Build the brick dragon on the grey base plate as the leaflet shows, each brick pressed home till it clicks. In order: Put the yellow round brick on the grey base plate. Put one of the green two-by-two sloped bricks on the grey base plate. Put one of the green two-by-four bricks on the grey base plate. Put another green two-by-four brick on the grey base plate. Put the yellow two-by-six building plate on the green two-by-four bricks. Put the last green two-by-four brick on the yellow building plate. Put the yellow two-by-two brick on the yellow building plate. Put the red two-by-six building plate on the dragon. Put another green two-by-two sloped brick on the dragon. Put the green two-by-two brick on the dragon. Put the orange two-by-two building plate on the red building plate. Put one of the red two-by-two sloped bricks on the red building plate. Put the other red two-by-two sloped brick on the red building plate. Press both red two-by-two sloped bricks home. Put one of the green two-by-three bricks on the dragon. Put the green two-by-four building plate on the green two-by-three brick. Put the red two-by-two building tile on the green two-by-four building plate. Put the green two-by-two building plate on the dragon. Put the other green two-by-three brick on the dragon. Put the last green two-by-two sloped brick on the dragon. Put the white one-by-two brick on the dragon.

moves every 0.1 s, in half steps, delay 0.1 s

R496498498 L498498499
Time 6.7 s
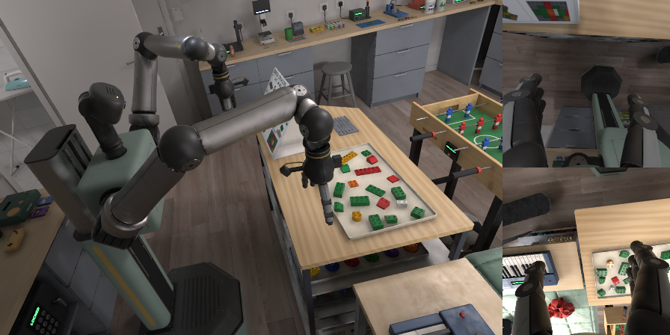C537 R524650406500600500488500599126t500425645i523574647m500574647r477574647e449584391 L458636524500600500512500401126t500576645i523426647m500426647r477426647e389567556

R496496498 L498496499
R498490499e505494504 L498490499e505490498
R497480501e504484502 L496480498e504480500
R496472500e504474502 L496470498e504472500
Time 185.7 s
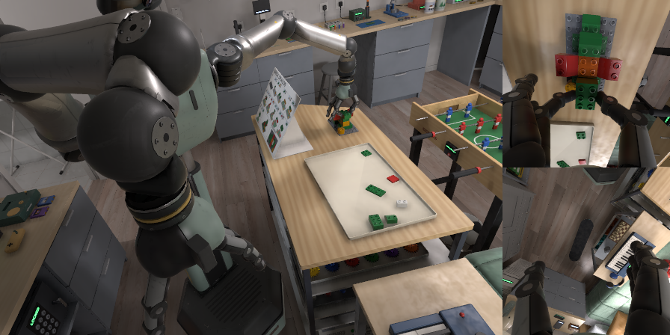C537 R472587308500600500573500569126t500425645i523574647m500574647r477574647e416521359 L583684578500600501599500516025t500522644i523421644m500479645r477415643e519573565

L496518502
L496520502
hold
hold
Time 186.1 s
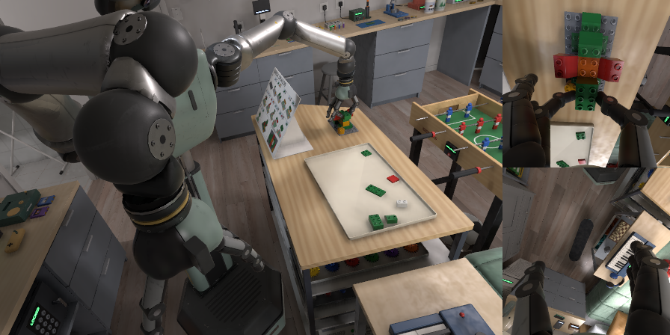C537 R471587307500600500573500569126t500425645i523574647m500574647r477574647e416521359 L583685578501600500599499516025t500522644i523421644m500479645r477415643e519574565

L497508499
L497500499
L497498499
hold
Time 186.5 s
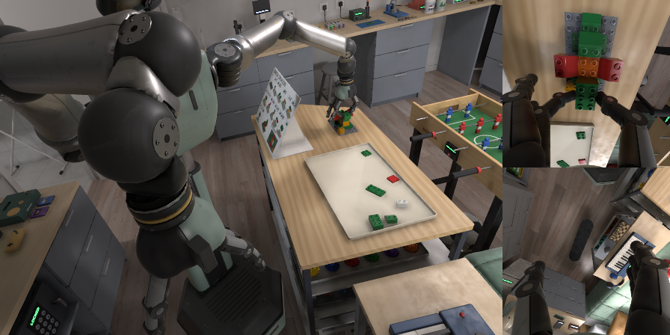C537 R472587308500600500573500569126t500425645i523574647m500574647r477574647e416521359 L583685578500600500599500516025t500522644i523421644m500479645r477415643e519573565

L496500500
hold
Lt500481492i500501501m500529487
Lt500488498i500497499m500519494r500492495
Lt500510506i500489494m500496505r500493496
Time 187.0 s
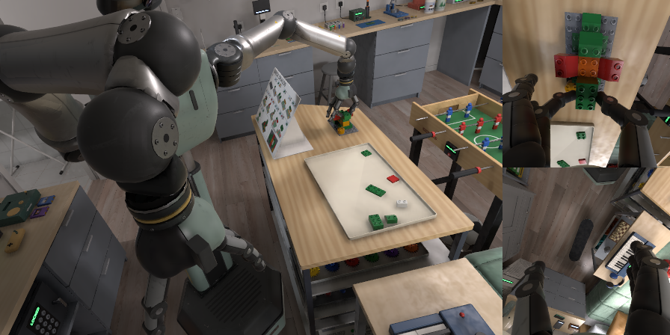C537 R472587308500600500573500569126t500425645i523574647m500574647r477574647e416521359 L583685578500600500599500516025t500522644i523421645m500479645r477415643e519573565

Lt500538506i500486492m500465506r500488491
Lt500547502i500486492m500452502r500486489
Lt500545496i500487491m500459498
Lt500526494i500489491m500472494
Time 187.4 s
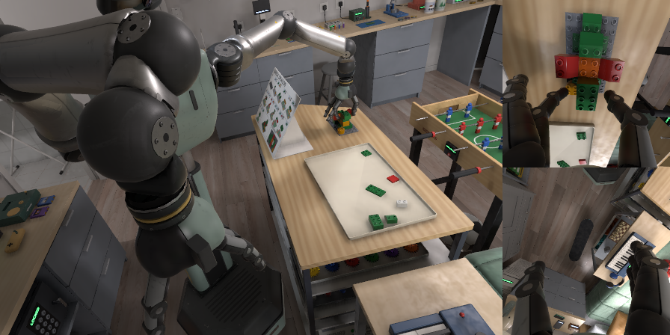C537 R472587308500600500573500569126t500425645i523574647m500574647r477574647e416521359 L582685578500600500599500516092t500555651i523406637m500445651r477402633e519573565

Lt500514495i500494495m500487496
Lt500507498i500493494
Li500496496
Lt500503499i500497497
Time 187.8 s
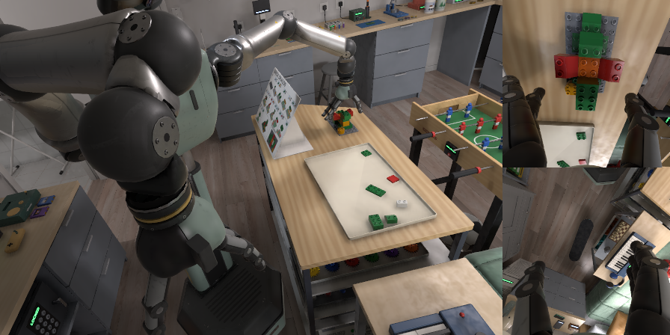C537 R472587308500600500573500569126t500425645i523574647m500574647r477574647e416521359 L582685578500600500599500516126t500573646i523400632m500427647r477398630e518573565

L498494496t500498499m500503500
L498484483500498500500t500494499m500506500
L497478468500496500500t500492500m500509500e492504506
L496484450500494500500t500490500m500510500e494504505
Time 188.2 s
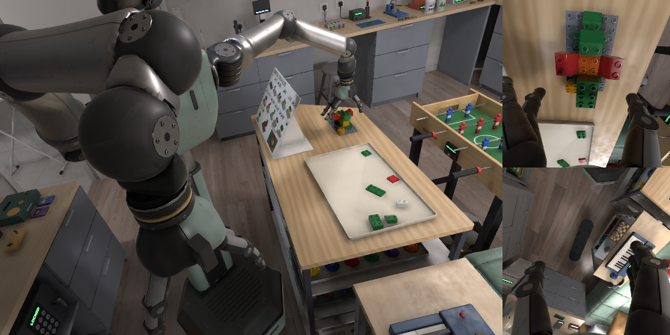C537 R472587308500600500573500569126t500425645i523574647m500574647r477574647e416521359 L583683576500600500599500517122t500571645i523397629m500431647r477398630e517573566

L495494439500492500500t500490500m500511500
L496498437500492500500t500491500m500511500
L498500436500492500500t500493500m500511500
L498502436500492500500t500494500m500511500
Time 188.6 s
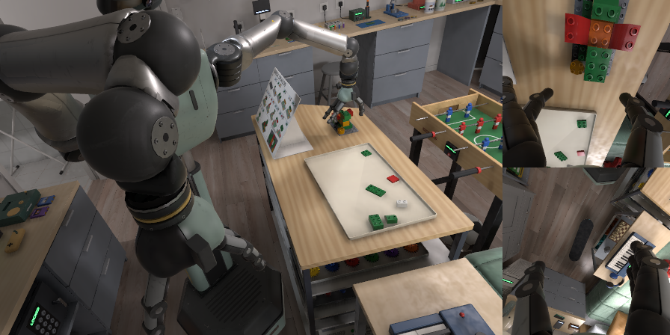C537 R472587308500600500573500569126t500425645i523574647m500574647r477574647e416521359 L582682563501600500597499523099t500560646i523397629m500444647r477398630e517573567

L498502436500490500500t500494499m500511498
L496502437500490500500t500493499m500511494
L496504437500492500500t500492499m500512490
L498506436500492500500t500491500m500511487
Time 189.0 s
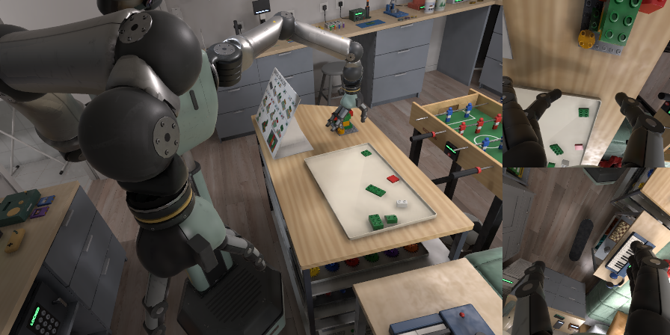C537 R472587308500600500573500569126t500425645i523574647m500574647r477574647e416521359 L582683549501600500595499530078t500554645i523397629m500458643r477398630e520574565

L499506437500492500500t500491497m500511489
L498506436500492500500t500491494m500510493
L497506438500492500500t500491491m500510497
L497506438500492500500t500491488m500506499
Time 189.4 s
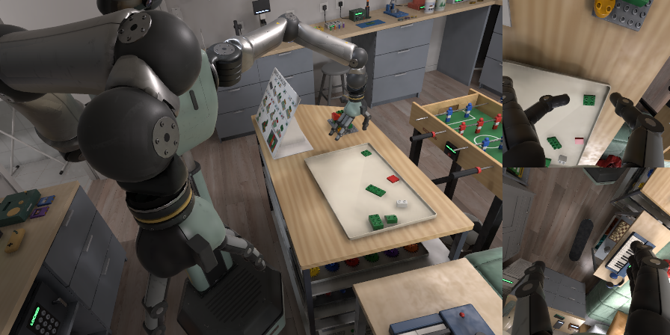C537 R472587308500600500573500569126t500425645i523574647m500574647r477574647e416521359 L583685536501600500594499535057t500545643i523397629m500470631r477398630e523576562

L497504438500492500500t500490489m500505500
L496504437500492500500t500490492m500503500
L498506436500490500500t500492496
L498506436498490501500t500493499
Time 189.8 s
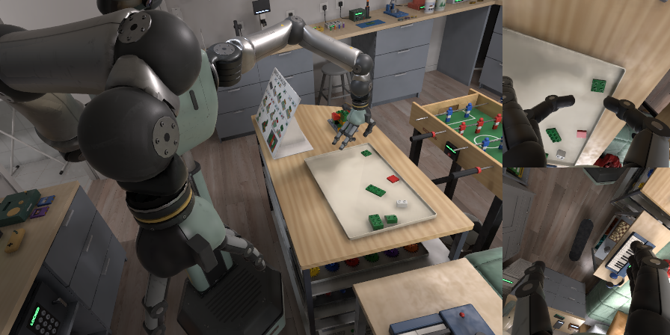C537 R472587308500600500573500569126t500425645i523574647m500574647r477574647e416521359 L583687523501600500591499541038t500533630i523397629m500477631r477398630e528578558

L497506438500492500500t500494500
L497506438500492500500m500502499
L496506437500492500500t500500501m500501500
L497506438500492500500t500498500
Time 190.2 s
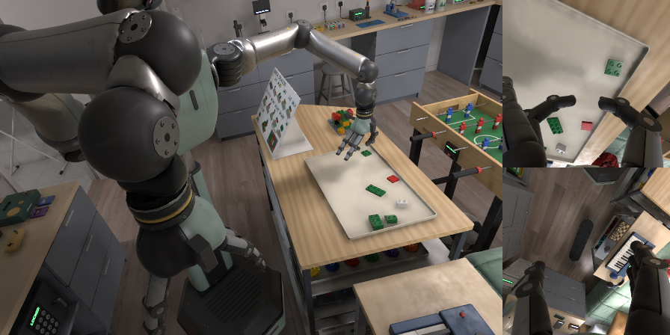C537 R472587308500600500573500569126t500425645i523574647m500574647r477574647e416521359 L583689508500600500588500547030t500526629i523397629m500478631r477398630e533581551

L498506436500492500500t500499499i500501501m500503499
L499506437500492500500t500500499i500500501m500499500
L496506437500492500500t500499500
L497506438500492500500e526510455
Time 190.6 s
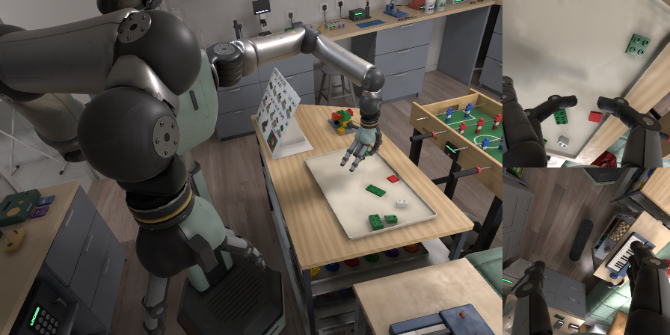C537 R472587308500600500573500569126t500425645i523574647m500574647r477574647e415521359 L583690494500600500585500553027t500525629i523397629m500480630r477398630e539584543

L497504438500492500500t500498500e528506449
L498504436500490500500i500499499e525510448
L496506437500490500500t500499500
L497506438500492500500
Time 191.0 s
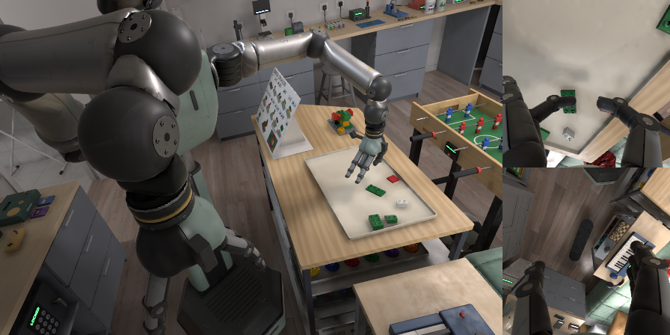C537 R472587308500600500573500569126t500425645i523574647m500574647r477574647e416521359 L583692480500600500581500558028t500524629i523399631m500478630r477398629e544586533

L498508440500492500500
L497520452501494497500
L497526465499496498500
L498516483
